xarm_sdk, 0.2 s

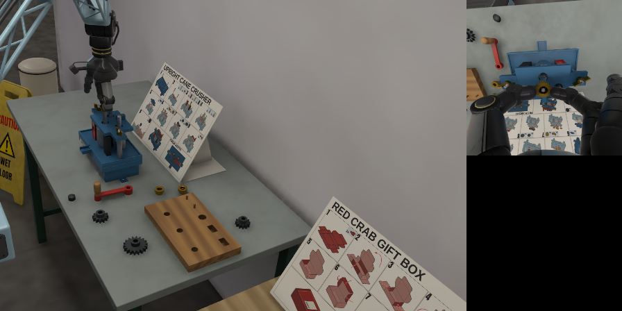R 595 557 225, 0 0 -100, 12 99 0, 23, tips 0 -26 158, 30 118 163, 0 20 161, -30 118 163. Base. Camera 86 -879 973, 51 69 -52, 83 -54 10
arm.set_servo_cartesian([594.9, 556.8, 225.5, 179.8, 0.3, 173.3])
arm.set_gripper_position(126)
arm.move_thumb(0.0, -25.8, 158.1)
arm.move_index(30.3, 117.9, 162.6)
arm.move_middle(0.0, 20.1, 161.0)
arm.move_ring(-30.3, 117.5, 162.5)
base.move(0.0, 0.0, 0.0)

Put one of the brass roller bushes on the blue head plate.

arm.set_servo_cartesian([593.9, 556.2, 219.2, 179.8, 0.3, 173.3])
arm.set_gripper_position(42)
arm.move_thumb(0.0, -16.0, 153.0)
arm.move_index(30.3, 118.2, 162.3)
arm.move_middle(0.0, 5.2, 153.7)
arm.move_ring(-30.3, 117.6, 162.4)
base.move(0.1, 0.0, 0.0)
